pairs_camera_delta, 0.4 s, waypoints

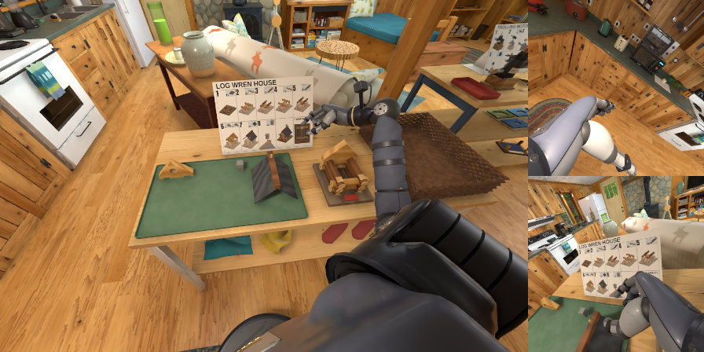R 146 -164 662, -79 47 39, -12 -74 66, 26, tips 15 18 124, 15 75 126, 6 44 74, -10 40 66, -21 39 59. L -578 66 102, -46 -29 84, 74 -65 18, 96, tips 15 12 123, 21 -106 124, 4 -106 125, -13 -107 122, -28 -104 102. Base. Head -36 48. Camera 621, -1 -65 -76

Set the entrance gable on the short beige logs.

R: position x=-151 y=+13 z=+6 rotation rx=+0.1 ry=-0.2 rz=+0.2 grip=+1 thumb thumb_x=-1 thumb_y=+0 thumb_z=+0 index index_x=+0 index_y=+0 index_z=+0 middle middle_x=+0 middle_y=+0 middle_z=+0 ring ring_x=+0 ring_y=+0 ring_z=+0 little little_x=+0 little_y=+0 little_z=+0 | L: position x=+0 y=+0 z=+0 rotation rx=-0.1 ry=+0.0 rz=+0.0 | base forward=+0 left=+0 turn_left=+0.0
